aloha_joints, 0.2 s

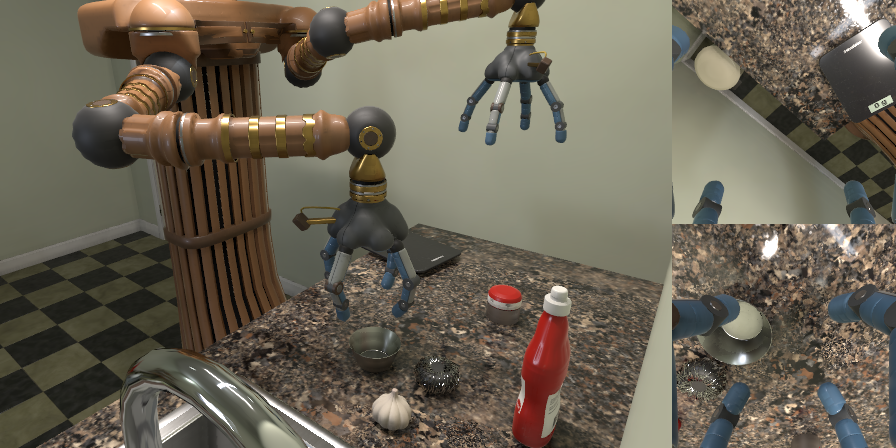R joints 50 82 -89 90 82 -91 -50, 747 -329 98, 0 0 -100, 1 100 0, 108, tips 0 -64 179, 63 0 179, 0 63 179, -64 0 179. L joints -43 101 83 75 81 99 -123, 798 156 321, 0 0 -100, 0 -100 0, 195, tips 0 110 179, 110 0 179, 0 -110 179, -110 0 179. Torso joints 374. Camera 1144 -898 505, -59 72 -37, 78 63 -1
[-0.753, 1.770, 1.455, 1.303, 1.409, 1.730, -2.146, 1.00, 0.000, 0.110, 0.179, 0.110, 0.000, 0.179, 0.000, -0.110, 0.179, -0.110, 0.000, 0.179, 0.879, 1.433, -1.546, 1.566, 1.431, -1.592, -0.880, 0.55, 0.000, -0.064, 0.179, 0.063, 0.000, 0.179, 0.000, 0.063, 0.179, -0.064, 0.000, 0.179, 0.374]

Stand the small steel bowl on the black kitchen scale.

[-0.752, 1.773, 1.454, 1.300, 1.407, 1.733, -2.145, 1.00, 0.000, 0.110, 0.179, 0.110, 0.000, 0.179, 0.000, -0.110, 0.179, -0.110, 0.000, 0.179, 0.867, 1.443, -1.551, 1.526, 1.436, -1.588, -0.793, 0.55, 0.000, -0.064, 0.179, 0.064, 0.000, 0.179, 0.000, 0.064, 0.179, -0.064, 0.000, 0.179, 0.371]
